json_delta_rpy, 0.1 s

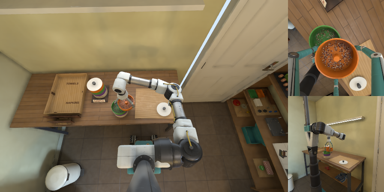R 422 152 187, 0 0 -100, 46 -89 0, 137, tips 0 -72 199, 65 39 200, -67 39 199. Base. Camera 37 -6 1167, 41 0 -91, -1 -100 0

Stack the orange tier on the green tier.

{"arm": {"position": {"x": -3.5, "y": 16.2, "z": -2.6}, "grip": 0.70}}
